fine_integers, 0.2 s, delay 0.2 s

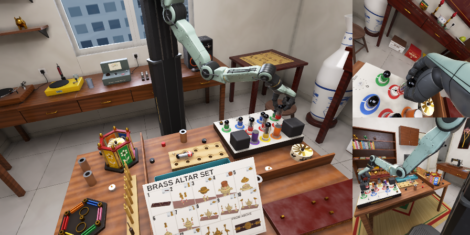R 715 253 193, -1 0 -100, 54 84 -1, 20, tips 20 37 148, 31 76 150, 7 77 149, -13 52 68. Base. Camera 1174 -711 818, -71 42 -56, 56 82 -10
71492,25345,19305,-8853,-30088,61,2048,1976,3687,14813,3108,7634,14994,702,7658,14947,-1326,5161,6803,0,0,0

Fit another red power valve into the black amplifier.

71779,26473,16693,-8679,-30229,-31,605,2348,7202,13355,2808,5634,14294,680,5946,14148,-1426,5161,6703,9,0,-3
